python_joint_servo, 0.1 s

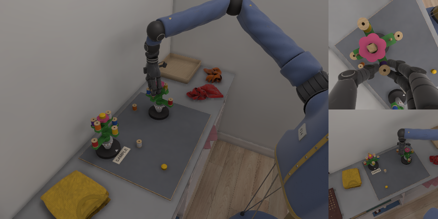R joints 123 43 -129 93 -75 25 8, 808 -393 218, -3 2 -100, -59 80 4, 16, tips 0 -20 176, 15 19 178, -15 19 177. Torso joints 624. Base. Camera 595 651 987, 10 -75 -65, -98 -17 4
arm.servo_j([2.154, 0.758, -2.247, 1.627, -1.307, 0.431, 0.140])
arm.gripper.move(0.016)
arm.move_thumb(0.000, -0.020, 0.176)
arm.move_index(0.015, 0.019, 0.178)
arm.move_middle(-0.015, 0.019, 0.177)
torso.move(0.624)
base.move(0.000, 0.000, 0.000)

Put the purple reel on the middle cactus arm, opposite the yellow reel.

arm.servo_j([2.148, 0.761, -2.246, 1.629, -1.302, 0.424, 0.141])
arm.gripper.move(0.002)
arm.move_thumb(0.000, -0.011, 0.172)
arm.move_index(0.015, 0.011, 0.175)
arm.move_middle(-0.015, 0.010, 0.175)
